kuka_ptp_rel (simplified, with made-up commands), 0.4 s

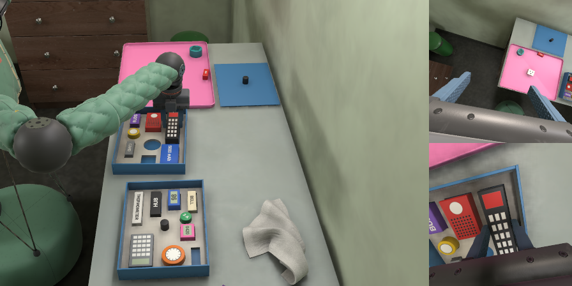R joints 105 54 -107 114 -85 81 -24, 707 -255 41, 0 0 -100, 99 -12 0, 41. L joints 137 69 -91 117 105 -103 50, 584 385 478, 43 0 -90, 0 -100 0, 110. Torso joints 546. Base. Camera 659 -1447 966, 12 75 -65, 99 -14 2

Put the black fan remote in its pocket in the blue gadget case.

R: PTP_REL {A1 -0.08, A2 -0.20, A3 -1.26, A4 -0.01, A5 -0.53, A6 -1.23, A7 0.08}
R: GRIP(31.3)
